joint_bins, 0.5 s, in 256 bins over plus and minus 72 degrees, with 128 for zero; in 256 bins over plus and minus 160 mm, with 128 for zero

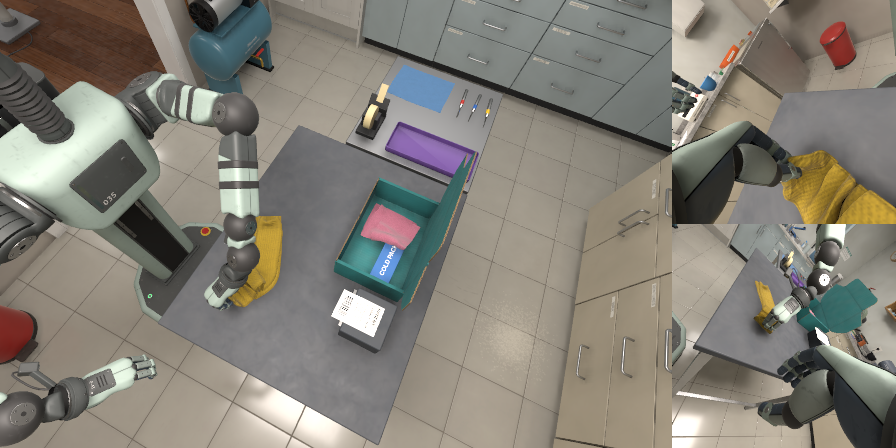R joints 155 72 33 112 52 -34 -107, 422 -300 155, 0 1 -100, 42 91 1, 40, tips 13 13 104, 17 66 105, 3 65 105, -10 66 102. L joints 114 3 46 89 11 -35 -97, 438 -70 42, 2 6 -100, 36 93 6, 0, tips 12 -30 106, 14 -42 105, 3 -40 106, -11 -38 103. Torso joints 713. Base. Camera 758 -142 929, -18 41 -89, 86 50 5

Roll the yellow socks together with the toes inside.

128 129 128 128 128 128 127 127 128 128 128 128 128 128 128 128 128 128 128 128 103 167 137 123 103 105 113 0 128 128 128 128 128 128 128 128 128 128 128 128 129 128 128 128
